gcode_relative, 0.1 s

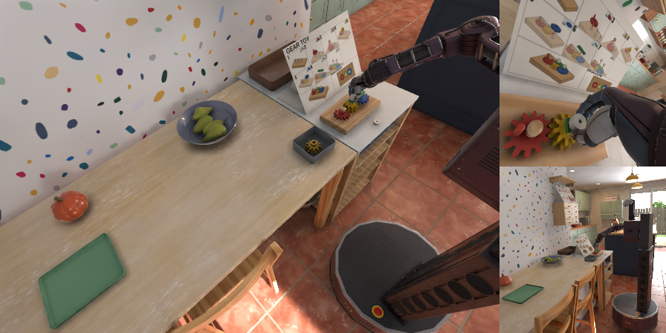R 564 -163 98, 0 1 -100, 88 -47 0, 20, tips 11 23 104, 20 57 105, 5 55 104, -8 34 49, -18 34 44. Base. Camera 54 601 809, 54 -24 -81, -54 -83 -11

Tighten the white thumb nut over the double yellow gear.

G91 G1 X0.3 Y-0.2 Z-0.1 A0.2 B0.0 C-12.1 S4.9
